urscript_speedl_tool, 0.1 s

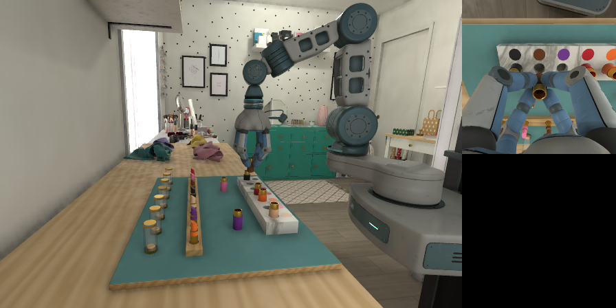R 66 167 740, 0 100 0, -59 0 -81, 16, tips 0 -17 157, 18 0 158, 0 19 157, -18 0 157. Base. Camera 282, 0 20 98, 100 -2 0

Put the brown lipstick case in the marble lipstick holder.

speedl(in_tool([0.001, -0.001, 0.124, 0.00, 0.00, 0.00]), a=5)
rq_move(253)
set_thumb([0.000, 0.000, 0.000])
set_index([0.000, 0.000, 0.000])
set_middle([0.000, 0.000, 0.000])
set_ring([0.000, 0.000, 0.000])
set_base([0.000, 0.000, 0.00])
